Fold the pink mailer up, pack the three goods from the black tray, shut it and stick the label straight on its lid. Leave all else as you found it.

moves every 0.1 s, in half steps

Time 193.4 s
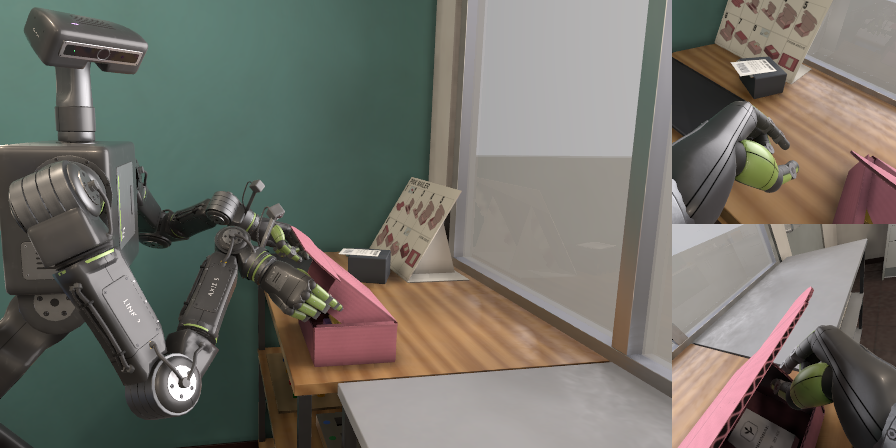C510 R501581498576558529536500407000t516539624i517552625m506545562r490543556l478541551e436599450 L479578584566567466454499411007t515469624i515437625m506457574r490460566l479461560e379570623

hold
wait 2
L525480519512520517500t500513500i500487500
L547462538524540531500t500525500i500475500
L547456538530552528500t500535500i499466500
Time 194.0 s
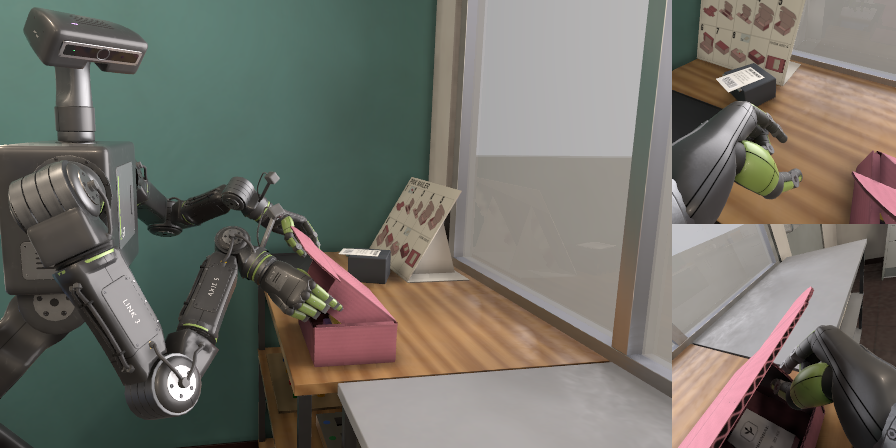C510 R501581498576558529536500407000t516539624i517552625m506545562r490543556l478541551e436599450 L485574589549579463438502422032t515485624i515419626m506457574r490460566l479461560e385563627

L536464526529558518500t500529500i500472499
L526470515525562509500
L521478507525562503500t500507499
L516482502524564497500
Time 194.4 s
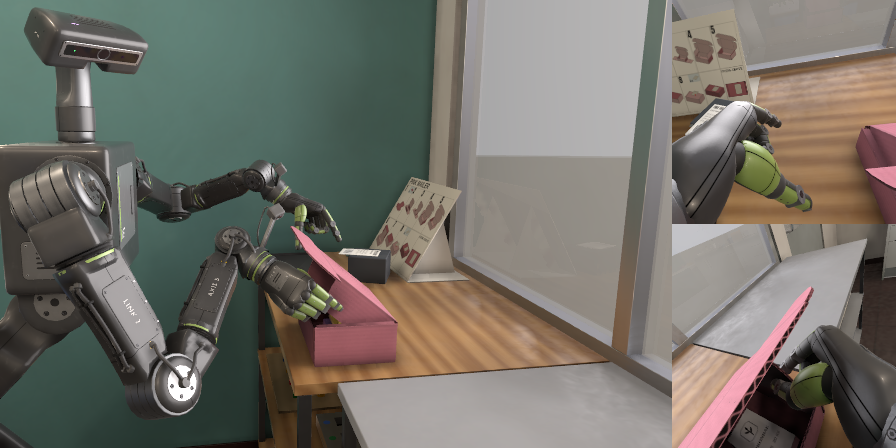C510 R501581498576558529536500407000t516539624i517552625m506545562r490543556l478541551e436599450 L490570592526589463409510460067t515509624i515398625m506457574r490460566l479461560e389554630

L514486498522564495500
L512488496519564493500
L511490494519564491500
L509492493519564491500
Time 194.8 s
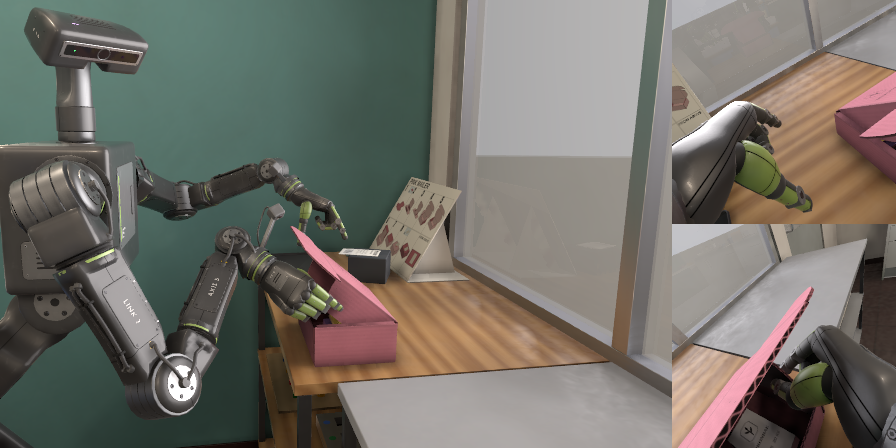C510 R501581498576558529536500407000t516539624i517552625m506545562r490543556l478541551e436599450 L492568591513593467402517509067t515509624i515397625m506457574r490460566l479461560e393553630

L509492491519564491500
Rt499512496i501490496 L509492489519566491500
L506494487519566491500
L506494485519564491500
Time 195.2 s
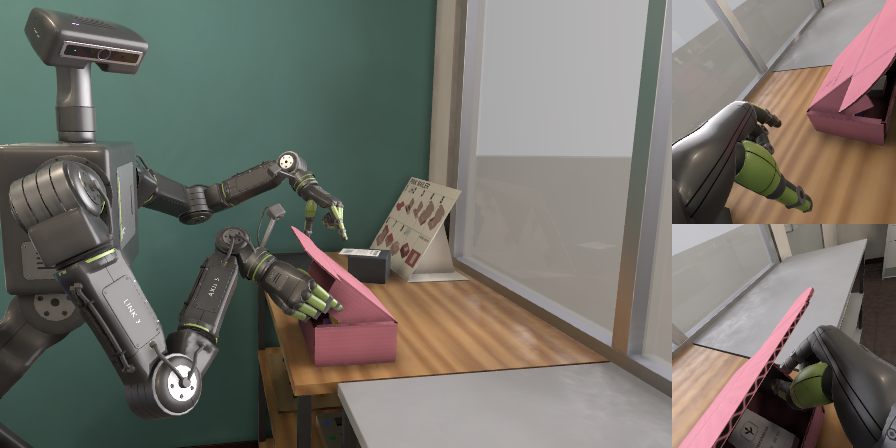C510 R501581498576558529536500407000t516539624i517552625m506545562r490543556l478541551e436599450 L494567589505597475420519557067t515509624i515397625m506457574r490460566l479461560e404554627

L508494483519564491500
L507496479517564492500
L510496470517564492500
L515498446515554492500
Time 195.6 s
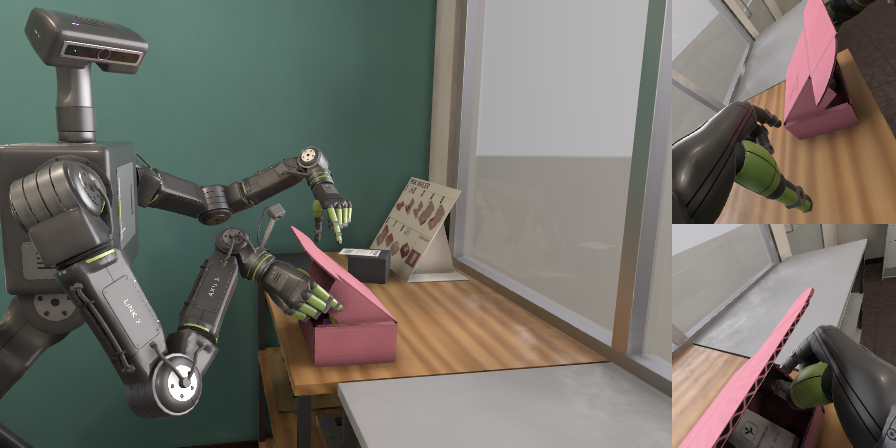C510 R501581498576558529536500407000t516539624i517552625m506545562r490543556l478541551e436599450 L496567584503599485457514589067t515509624i515397625m506457574r490460566l479461560e418553621

L520502419513540494500
L521508400508522497500
L519514397
L501522429
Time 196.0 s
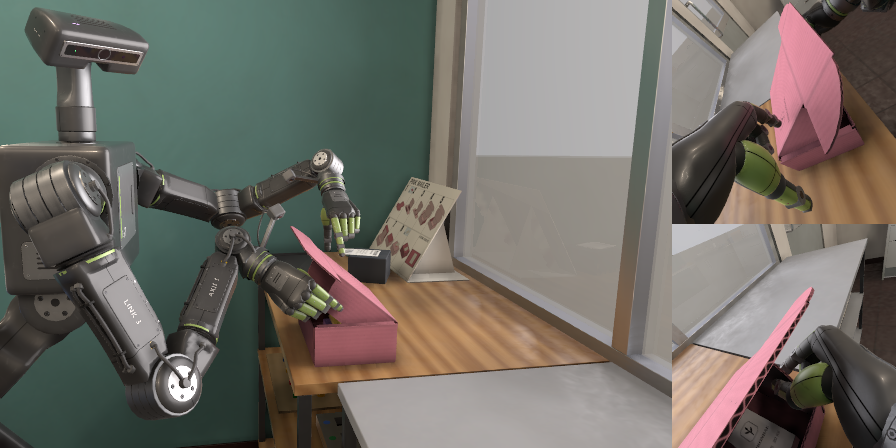C510 R501581498576558529536500407000t516539624i517552625m506545562r490543556l478541551e436599450 L500570564503599490471511595067t515509624i515397625m506457574r490460566l479461560e429554612

L484524470500500498500
L483516494
L492504499
hold
